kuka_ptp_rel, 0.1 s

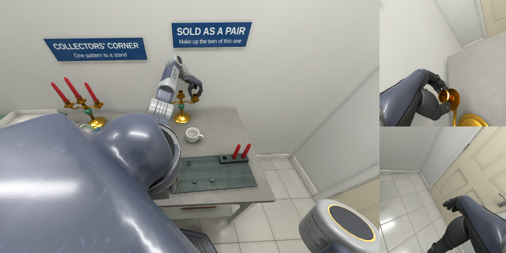R joints -26 72 86 123 -39 -103 -86, 399 -338 192, 0 0 -100, 100 0 0, 96, tips 15 -12 123, 21 106 124, 4 106 125, -13 107 122, -28 104 102. L joints 61 74 -24 29 55 -81 -60, 519 644 185, 0 1 -100, -98 20 0, 22, tips 15 -28 124, 24 -66 125, 6 -65 125, -10 -42 56, -22 -42 51. Torso joints 622. Base. Head 55 46. Camera 80 69 664, 39 57 -72, 82 -57 0

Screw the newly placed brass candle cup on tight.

L: PTP_REL {A1 0.17, A2 -0.25, A3 0.09, A4 0.67, A5 0.08, A6 -0.29, A7 -0.53}
L: GRIP(7.5)
